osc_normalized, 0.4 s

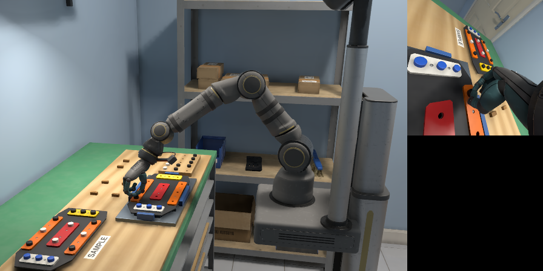R 545 163 46, 1 1 -100, 71 70 1, 0, tips 14 34 89, 16 43 90, 5 36 62. Base. Camera 155 1283 608, 15 -94 -30, -99 -16 1

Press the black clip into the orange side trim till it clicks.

[0.000, 0.000, 0.000, 0.000, 0.000, 0.000, 0.99, 0.000, 0.032, -0.021, 0.006, -0.029, -0.021, 0.007, 0.000, -0.030, 0.000, 0.000, 0.000]
